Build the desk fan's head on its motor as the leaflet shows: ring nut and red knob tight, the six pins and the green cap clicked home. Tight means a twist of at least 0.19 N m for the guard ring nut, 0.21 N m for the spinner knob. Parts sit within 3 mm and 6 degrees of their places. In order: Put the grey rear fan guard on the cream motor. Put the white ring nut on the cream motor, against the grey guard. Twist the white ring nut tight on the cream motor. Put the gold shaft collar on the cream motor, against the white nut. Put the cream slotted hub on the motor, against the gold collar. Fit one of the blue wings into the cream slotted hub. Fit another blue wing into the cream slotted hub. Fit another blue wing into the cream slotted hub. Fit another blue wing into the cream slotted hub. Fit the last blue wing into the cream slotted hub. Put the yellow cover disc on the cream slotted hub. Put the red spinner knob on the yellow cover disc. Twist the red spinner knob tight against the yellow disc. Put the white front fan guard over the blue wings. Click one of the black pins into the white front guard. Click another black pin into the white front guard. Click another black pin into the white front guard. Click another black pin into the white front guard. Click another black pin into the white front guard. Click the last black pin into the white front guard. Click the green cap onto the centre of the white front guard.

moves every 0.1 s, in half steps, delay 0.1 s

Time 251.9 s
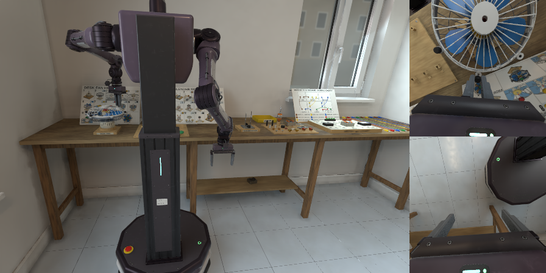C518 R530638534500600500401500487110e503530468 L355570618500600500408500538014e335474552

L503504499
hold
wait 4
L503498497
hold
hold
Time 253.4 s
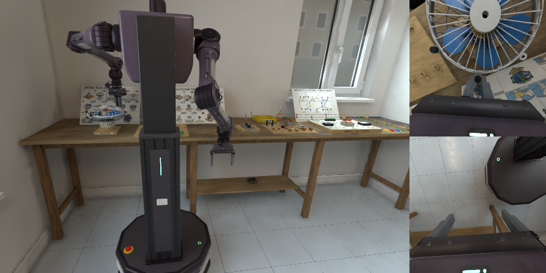C518 R530638534500600500401500487110e503530468 L355573618500600500408500538014e336475553

L502504496
L501506498
L501508498
L501510498
L501512498
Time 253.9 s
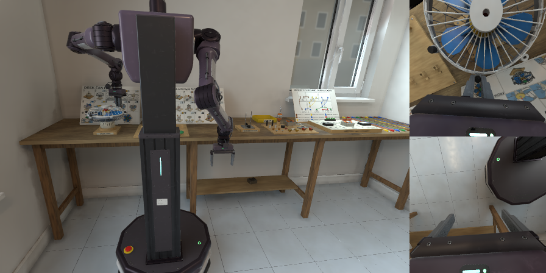C518 R530638534500600500401500487110e503530468 L355574618500600500408500538014e336476553

L501512498
L501512498
hold
hold
hold
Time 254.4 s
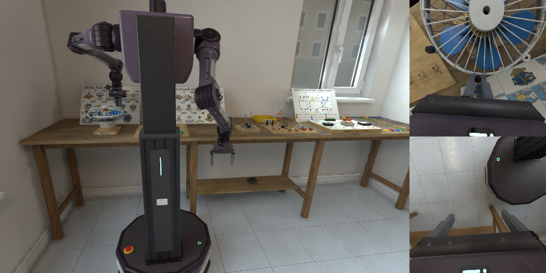C518 R530638534500600500401500487110e503530468 L355575618500600500408500538014e336477553

L502500496
L502498496
hold
hold
L501498498500500500514
L501498498500500500509
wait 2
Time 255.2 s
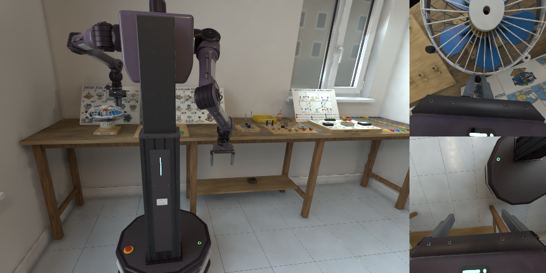C518 R530638534500600500401500487110e503530468 L355575618500600500408500538014e336477553

hold
hold
L501496498
L501484498
L503468497
L509456495500502500500
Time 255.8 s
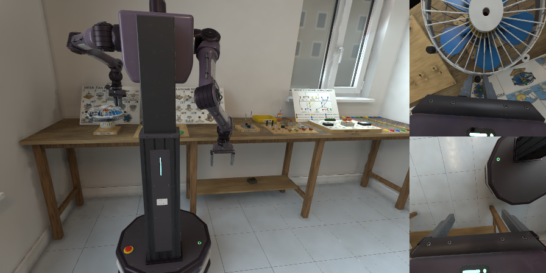C518 R530638534500600500401500487110e503530468 L355574618500600500408500538023e336476553

L515452491500506500500
L531468482500510500500e493480497
L547488474500516500500e500480500
L561504467500522500500e503484503
L570510462500526500500e508494507
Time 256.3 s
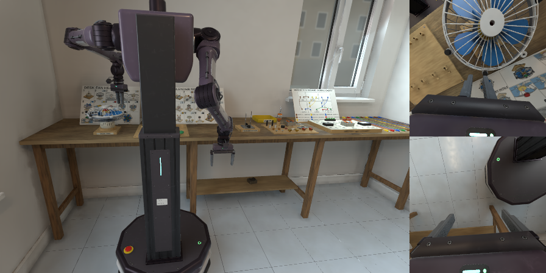C518 R530638534500600500401500487110e503529469 L362566614500600500411500545023e334471551

L582522454500530500500e509504510
Re502500501 L593532447500534500500e516512519
L598538445500536500500e524516527
L603540445500538500500
L604542441500538500500
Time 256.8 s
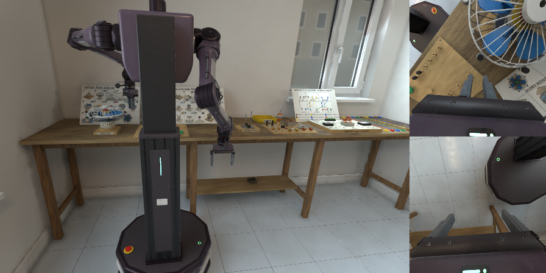C518 R530638534500600500401500487110e503529468 L384573602500600500428500569023e338472555

L603540443500538500500
L603540443500538500500
L604540441501538498500
L602540442501538498500
L598538445500536500500
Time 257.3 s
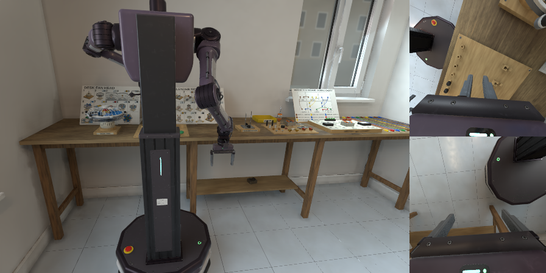C518 R530638534500600500401500487110e503529468 L413584586500600500458500591023e351481566

L587534451500532500500
L573530459500526500500
L552526469501518498500
L530522480501512498500
L513516490500506500500
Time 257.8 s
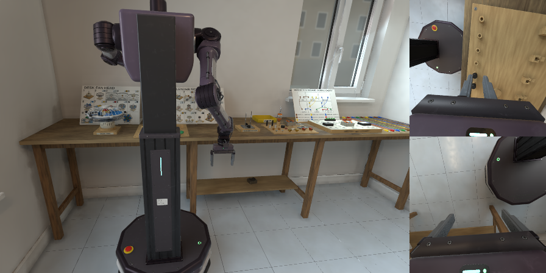C518 R530638534500600500401500487110e503529468 L435594574500600500484500599023e370490573

L503510497
L498504499
hold
hold
hold
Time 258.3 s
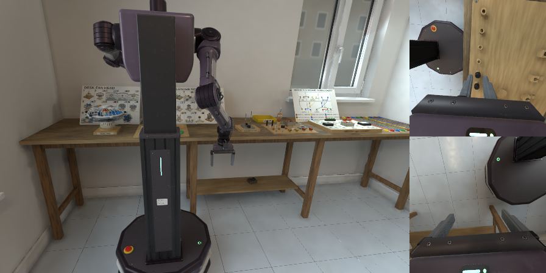C518 R530638534500600500401500487110e503529469 L436597573500600500487500599023e372492573

hold
hold
L498500499
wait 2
L498498499
hold
L499500497
L499506497
L499514497
L499518497
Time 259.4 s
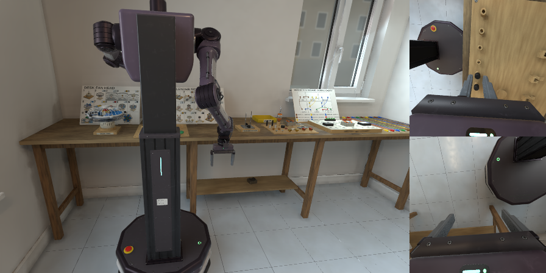C518 R530638534500600500401500487110e503529469 L436598573500600500486500599023e372493573

L499518497
L498514499
L498508499
hold
hold
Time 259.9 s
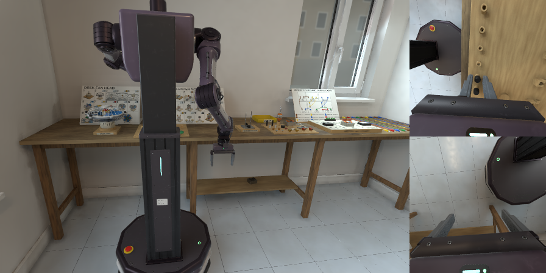C518 R530638534500600500401500487110e503529469 L436601573500600500487500599023e372495573

L501498498
hold
hold
hold
L499500497500500500478
hold
hold
L498498499
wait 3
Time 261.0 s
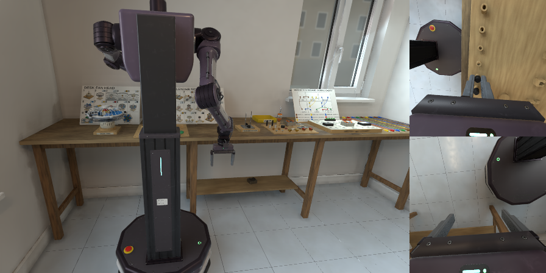C518 R530638534500600500401500487110e503529469 L436601573500600500486500599014e372495573

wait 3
L499490497
L499482497
L498476499
L499470497e496478505
L501460498
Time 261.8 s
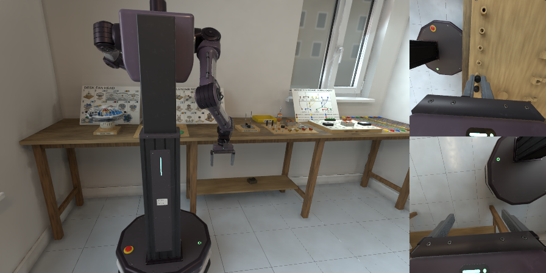C518 R530638534500600500401500487110e503529469 L436598573500600500486500599014e372493573

L499454497500502500500
L486462497500506500500
L467474495500512500500
L442476494498522499500
L417472492500534500500
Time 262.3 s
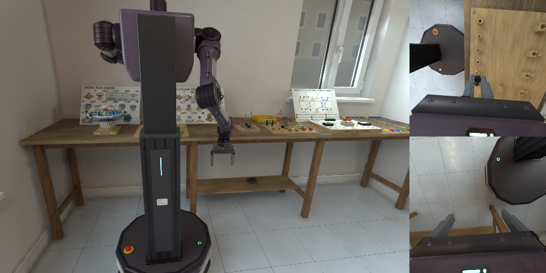C518 R530638534500600500401500487110e503529469 L433588573500600500491500600014e367486573

L398470491500540500500e413452460
L390468489500544500500e407446447
L388466489500546500500e407448432
L388464489500546500500
L388464489500546500500
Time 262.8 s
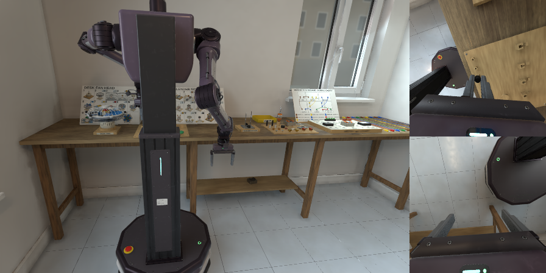C518 R530638534500600500401500487110e503529468 L406580571500600500529500596014e343474560

L388466489499546502500e419482391
L390466489499546502500e432494386
L394468489499544502500
L409478491500538500500
L425488493500532500500
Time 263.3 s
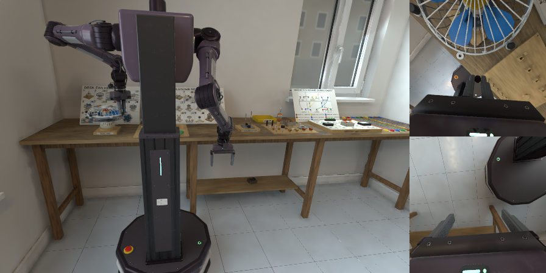C518 R530638534500600500401500487110e503529468 L373570569501600500569500573014e321469525

L447498493499524502500
L467502497499514502500
L484506498499508502500
L496508498
L501504498502500501500
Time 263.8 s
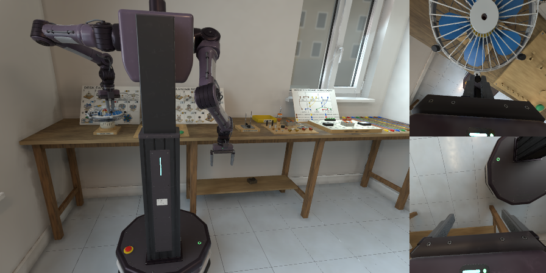C518 R530638534500600500401500487110e503529469 L362570568500600499579500561014e319470518

hold
hold
hold
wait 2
L503498499
L504498500
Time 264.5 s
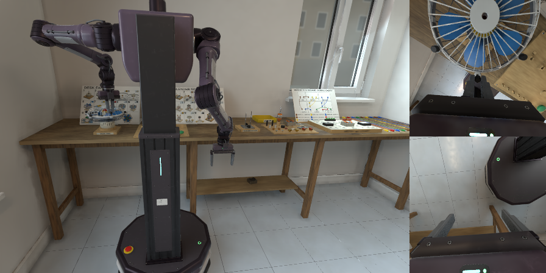C518 R530638534500600500401500487110e503529468 L362571568500600500579500561014e319470517

hold
hold
hold
L502502496
L502506496
L501508498
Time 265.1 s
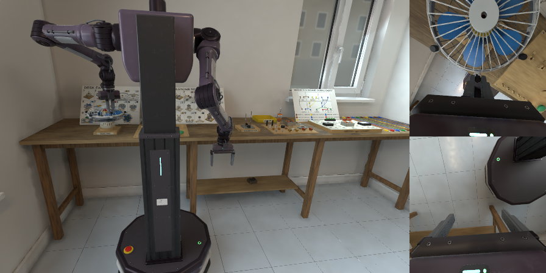C518 R530638534500600500401500487110e503529468 L362571568500600500579500561014e319470518

L501506498
L501504498
L503504499
L503506499
L503510499
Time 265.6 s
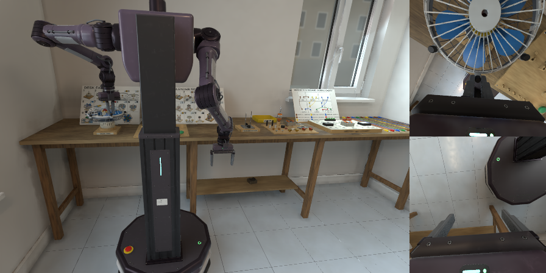C518 R530638534500600500401500487110e503529468 L362573568500600500579500561014e319471519

L501512498e499508502
L501510498e498510499
L501510498e498510499
L501510498e499510497
L501508498e503510499
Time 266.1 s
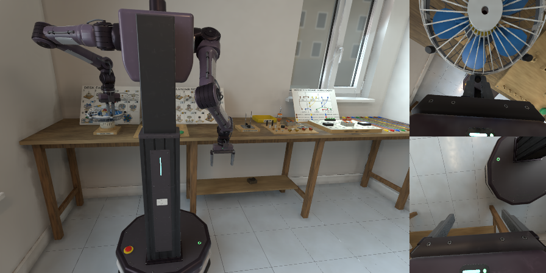C518 R530638534500600500401500487110e503529469 L362575568500600500579500561014e319472519

hold
L501504498
L501500498
L501498498
hold
hold
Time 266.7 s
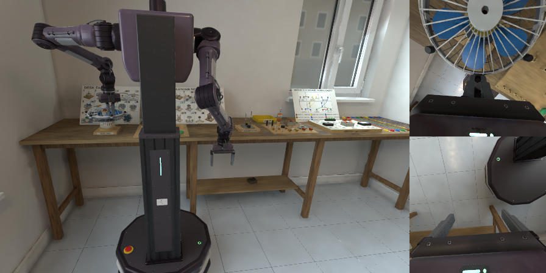C518 R530638534500600500401500487110e503529469 L362575568500600500579500561014e319473518

L501498498500500500515
L503498499500500500508
hold
hold
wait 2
L503492497
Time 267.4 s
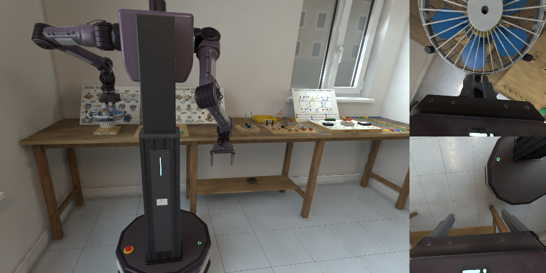C518 R530638534500600500401500487110e503529469 L362575568500600500579500561022e319473518

L503480497500498500500
L520478499500492500500
L547484502500484500504
L576498505500474500500
L598516508500466500500
